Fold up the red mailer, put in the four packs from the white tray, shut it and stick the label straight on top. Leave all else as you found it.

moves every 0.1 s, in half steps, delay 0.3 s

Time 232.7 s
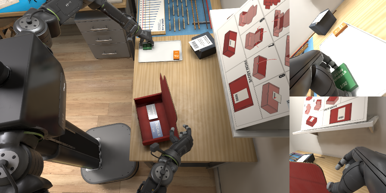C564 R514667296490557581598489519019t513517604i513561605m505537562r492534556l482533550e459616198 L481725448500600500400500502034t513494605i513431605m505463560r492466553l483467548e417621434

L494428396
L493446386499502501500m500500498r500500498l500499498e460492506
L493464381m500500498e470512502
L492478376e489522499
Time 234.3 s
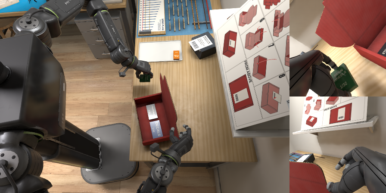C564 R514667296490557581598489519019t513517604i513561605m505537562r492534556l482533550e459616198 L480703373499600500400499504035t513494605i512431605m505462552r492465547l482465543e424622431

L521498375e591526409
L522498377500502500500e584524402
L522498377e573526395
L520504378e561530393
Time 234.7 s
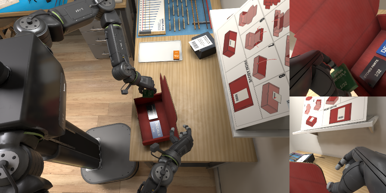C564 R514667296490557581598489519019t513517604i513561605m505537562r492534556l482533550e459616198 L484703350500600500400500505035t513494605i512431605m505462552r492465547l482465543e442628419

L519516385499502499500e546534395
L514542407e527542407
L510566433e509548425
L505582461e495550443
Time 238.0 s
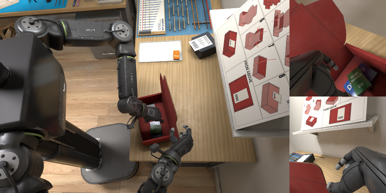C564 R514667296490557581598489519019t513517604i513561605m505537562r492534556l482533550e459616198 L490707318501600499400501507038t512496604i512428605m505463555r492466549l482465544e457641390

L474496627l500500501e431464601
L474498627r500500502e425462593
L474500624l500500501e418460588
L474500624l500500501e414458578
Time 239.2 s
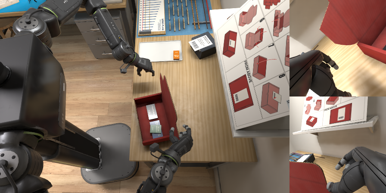C564 R514667296490557581598489519019t513517604i513561605m505537562r492534556l482533550e458616198 L482703382500600500400500507037t512495604i513427605m505464562r492466556l482467550e420620434

L590506586e549480483
L588504585e555486478
L587510583e560496471
L581520580e565508464
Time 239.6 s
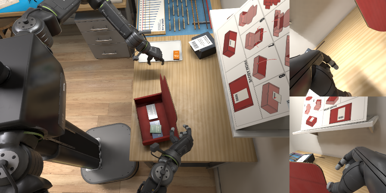C564 R515667296490557581598489519019t513517604i513561605m505537562r492534556l482533550e459616198 L496704399499600499400499507037t512495604i513427605m505464562r492466556l482467550e422615434

L573534571e572520455
L567542561e557548455
L563548554e533588455
L559558552503500497500
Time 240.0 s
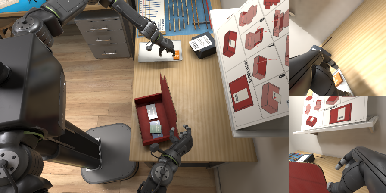C564 R514667296490557581598489519019t513517604i513561605m505537562r492534556l482533550e458616198 L512707414499600499400499507037t512495604i513427605m505464562r492466556l482467550e432614429

L545560548501500499500
L521546530
L502526511
L494510500500500500500
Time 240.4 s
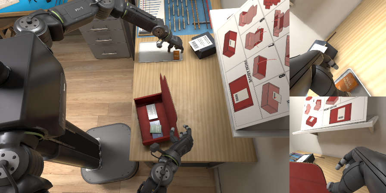C564 R514667296490557581598489519019t513517604i513561605m505537562r492534556l482533550e458616198 L524716424500600500400500507037t512495604i513427605m505464562r492466556l482467550e440626421

hold
L496500496
hold
hold
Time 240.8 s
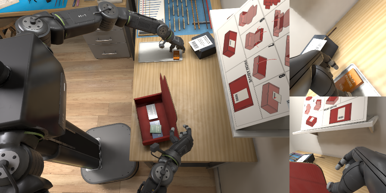C564 R514667296490557581598489519019t513517604i513561605m505537562r492534556l482533550e458616198 L526720427500600500400500507037t512495604i513427605m505464562r492466556l482467550e442636414

hold
L496498496
L495496494
L496496496
hold
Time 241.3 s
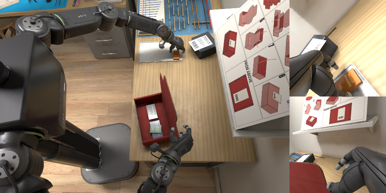C564 R514667296490557581598489519019t513517604i513561605m505537562r492534556l482533550e458616198 L526721427500600500400500507037t512495604i513427605m505464562r492466556l482467550e442637414

hold
L499510499t500498500i500503500
L497520500t500495500i500505500
L496528498i500505500
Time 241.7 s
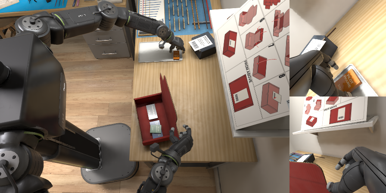C564 R514667296490557581598489519019t513517604i513561605m505537562r492534556l482533550e458616198 L526720426500600500400500507037t512495604i513427605m505464562r492466556l482467550e442636415

L494528500t500496500i500505500
L494520500t500496500i500505500
L494510500t500496500i500505500
Lt500496500
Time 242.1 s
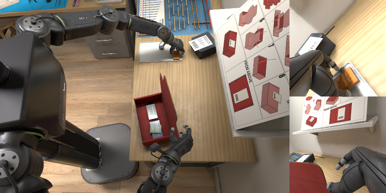C564 R514667296490557581598489519019t513517604i513561605m505537562r492534556l482533550e458616198 L526724426500600500400500507030t513491604i513432605m505464562r492466556l482467550e443639412

Lt500496500
Lt500496500i500505500
Lt500496500
Lt500496500i500505500
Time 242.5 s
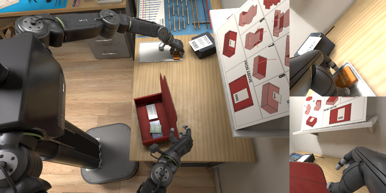C564 R514667296490557581598489519019t513517604i513561605m505537562r492534556l482533550e458616198 L526725426501600500400501507025t513486604i512433605m505464562r492466556l482467550e444642409

Lt500496500i501500500
Lt500496500
Lt500496500
Lt500500499
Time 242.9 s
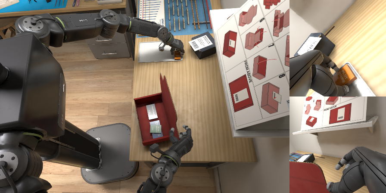C564 R514667296490557581598489519019t513517604i513561605m505537562r492534556l482533550e459616198 L526725426501600500400501507020t513482605i512434605m505464562r492466556l482467550e444642409

Lt500494499i500508500m500500499r500500499l500500499
Lt501488497i501515499m500500497r500500497l500500498
Lt501484495i501519497
Lt501485496m500500497l501500498
Li502519497m500500497r500500498l501500498
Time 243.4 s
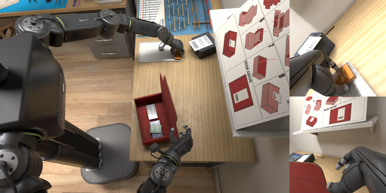C564 R514667296490557581598489519019t513517604i513561605m505537562r492534556l482533550e459616198 L526725426501600500400501507017t513479604i513433605m505464561r492466555l482467550e444642409

Lr500500498
Lm500500497r500500498l500500498
Lr499500498l500500498
L493504501
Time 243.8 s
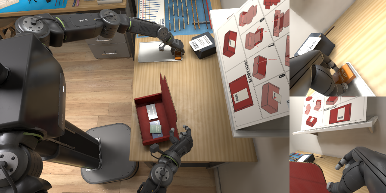C564 R514667296490557581598489519019t513517604i513561605m505537562r492534556l482533550e459616198 L526725426501600500400501507016t513477604i512434605m505464557r492466552l483467547e444642409

L492484499m500499498r500500498l500500498
L489458494
L475430474501500501500
L449418454
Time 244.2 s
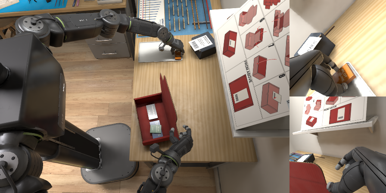C564 R514667296490557581598489519019t513517604i513561605m505537562r492534556l482533550e459616198 L526725426501600500400501507016t513477604i512434605m505464555r492467550l482467545e444642409

L426426440499500501500t501484495i502518496m500499499r500499499l500499499
L419438433e447424558
L418450428
L414462421
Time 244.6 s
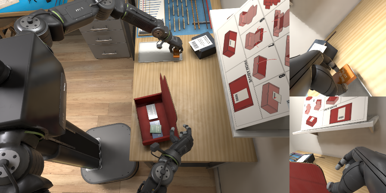C564 R514667296490557581598489519019t513517604i513561605m505537562r492534556l482533550e458616198 L522714422501600502400501507016t513478604i513435605m505463553r492467549l482467544e440627421

L409472415497500500500r499499499l500499500
L406482409
L405486408
L404490406
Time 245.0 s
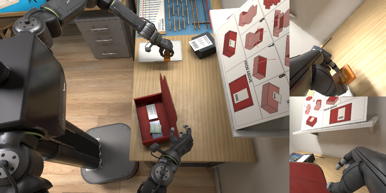C564 R514667296490557581598489519019t513517604i513561605m505537562r492534556l482533550e458616198 L507706409500600501400500506017t513478604i513436605m505462553r492466548l482466543e428618431

L407492404
L416492398e492514499
L435494390
L462496379
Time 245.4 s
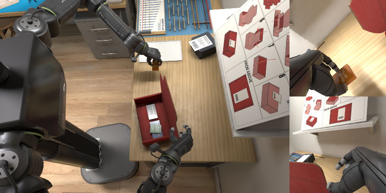C564 R514667296490557581598489519019t513517604i513561605m505537562r492534556l482533550e458616198 L490703393500600500400500506017t513478604i513436605m505462553r491465547l482465543e417620434

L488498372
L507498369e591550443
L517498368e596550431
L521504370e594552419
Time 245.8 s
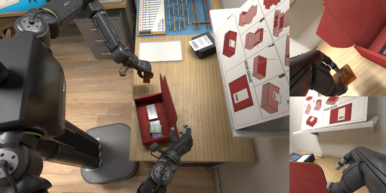C564 R514667296490557581598489519019t513517604i513561605m505537562r492534556l482533550e459616198 L480703373500600500400500506017t513478604i513436605m505462553r491465547l482465543e418625433

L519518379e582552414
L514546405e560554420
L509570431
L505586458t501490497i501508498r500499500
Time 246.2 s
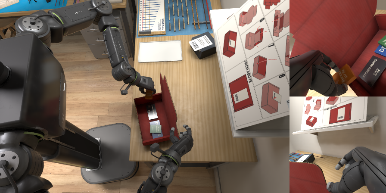C564 R515667296490557581598489519019t513517604i513561605m505537562r492534556l482533550e459616198 L484703349500600500400500506017t513478604i513436605m505462553r491465547l482465543e434634422

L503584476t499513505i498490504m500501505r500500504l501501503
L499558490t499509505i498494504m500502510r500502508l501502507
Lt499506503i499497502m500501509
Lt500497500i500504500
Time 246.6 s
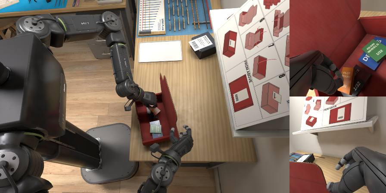C564 R514667296490557581598489519019t513517604i513561605m505537562r492534556l482533550e459616198 L486716337499600500400499506000t514462600i515452602m505462553r491464547l482465543e443644409

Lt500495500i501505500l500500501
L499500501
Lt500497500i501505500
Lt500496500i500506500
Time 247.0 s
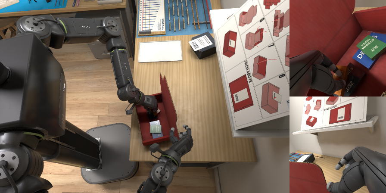C564 R514667296490557581598489519019t513517604i513561605m505537562r492534556l482533550e458616198 L486721336500600500400500507001t513469604i513447605m505463562r491467555l482467550e442648405

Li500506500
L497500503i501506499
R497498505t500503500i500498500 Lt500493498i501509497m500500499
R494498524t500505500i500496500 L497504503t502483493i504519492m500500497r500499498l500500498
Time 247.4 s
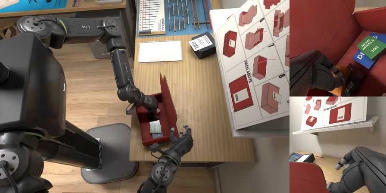C564 R514667296490557581598489519019t513517604i513561605m505537562r492534556l482533550e459616198 L486720336500600500400500507000t513465604i513452606m505463562r491467555l482467550e442648405

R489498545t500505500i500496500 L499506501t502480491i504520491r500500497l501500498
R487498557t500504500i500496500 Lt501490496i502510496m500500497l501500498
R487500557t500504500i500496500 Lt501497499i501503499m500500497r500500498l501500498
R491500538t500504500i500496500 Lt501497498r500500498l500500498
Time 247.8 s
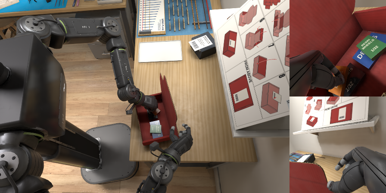C564 R514667298490557581598489519014t513521604i513559605m505537562r492534556l482533550e459616199 L486721336500600500400500507000t512463604i514456605m505463561r491466554l482467549e442648405

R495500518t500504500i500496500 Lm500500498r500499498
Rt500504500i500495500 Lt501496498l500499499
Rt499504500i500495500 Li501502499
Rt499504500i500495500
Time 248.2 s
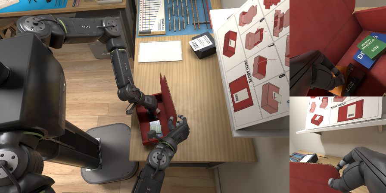C564 R512667307490557581598489519007t513526604i513554605m505537562r492534556l482533550e464617203 L486721336500600500400500507000t512465604i514457605m505463557r492466551l482467546e442648405

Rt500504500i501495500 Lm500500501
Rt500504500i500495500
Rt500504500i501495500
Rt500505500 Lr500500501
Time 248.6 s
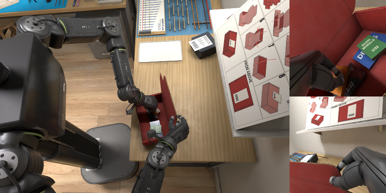C564 R512667307490557581598489519000t512530604i513548606m505537562r492534556l482533550e465618204 L486721336500600500400500506000t512465604i515456605m505463556r492466550l482466546e442648405

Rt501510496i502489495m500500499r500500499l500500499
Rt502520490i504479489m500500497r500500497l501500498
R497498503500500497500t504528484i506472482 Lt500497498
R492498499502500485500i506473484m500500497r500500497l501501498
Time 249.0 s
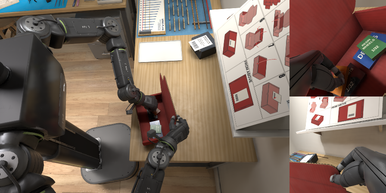C564 R512667307490557581598489519000t513533605i514545606m505537562r492534556l482533550e465618204 L486721336500600500400500506000t512465604i515456605m505463557r492466551l482466546e442648405

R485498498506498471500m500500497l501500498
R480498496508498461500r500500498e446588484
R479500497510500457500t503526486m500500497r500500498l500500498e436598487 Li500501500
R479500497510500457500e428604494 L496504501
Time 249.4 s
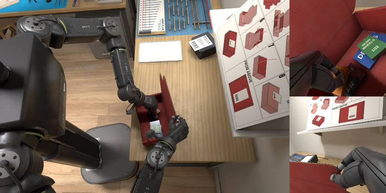C564 R512667307493557582597484519000t513534604i514544605m505537559r492534553l483533548e464619203 L486721336500600500400500507000t512466603i515457605m505463557r492466551l482466546e442648405

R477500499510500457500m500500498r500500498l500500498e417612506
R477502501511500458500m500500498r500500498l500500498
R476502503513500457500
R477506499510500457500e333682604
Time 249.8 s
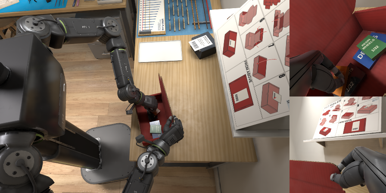C564 R509667306506553585589459519000t514535604i514544605m505537555r492534551l482533546e454634201 L486721336500600500400500507000t512466603i515457605m505463557r492466551l482466546e442648405

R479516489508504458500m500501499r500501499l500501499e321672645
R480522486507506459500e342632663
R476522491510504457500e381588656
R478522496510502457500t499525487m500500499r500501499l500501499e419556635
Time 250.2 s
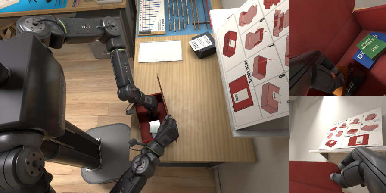C564 R505667307518544588575436517000t515535604i514544605m505537554r492533549l482533544e433660208 L486720336500600500400500506000t512466603i515457605m505463557r492466551l482466546e442648406

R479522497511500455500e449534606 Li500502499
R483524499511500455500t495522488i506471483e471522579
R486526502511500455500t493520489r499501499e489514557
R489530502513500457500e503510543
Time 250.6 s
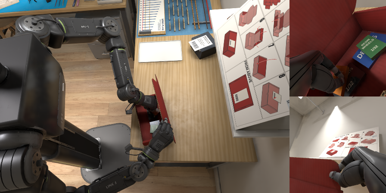C564 R501670304530535589556418513000t519538603i514545605m505538553r492535548l482535543e410678233 L486721336500600499400500507000t512465603i515456606m505463557r492466551l482466546e442648405

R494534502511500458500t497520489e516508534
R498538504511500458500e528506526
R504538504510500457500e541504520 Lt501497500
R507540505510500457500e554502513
